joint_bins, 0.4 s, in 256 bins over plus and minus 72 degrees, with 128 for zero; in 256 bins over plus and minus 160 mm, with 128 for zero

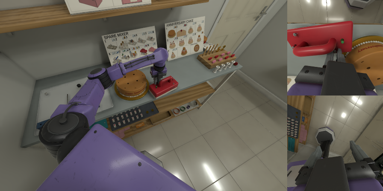R joints 162 74 58 118 8 -152 110, 341 -319 375, 0 0 -100, 0 -100 0, 94. L joints 69 37 113 79 -67 -120 -57, 585 214 81, 0 0 -100, -69 72 0, 14. Torso joints 779. Base. Head 31 55. Camera 112 37 624, 49 29 -82, 52 -86 0

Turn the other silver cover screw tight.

128 128 128 128 128 128 128 255 139 128 126 129 142 117 145 39 128 128 128 128 128 128
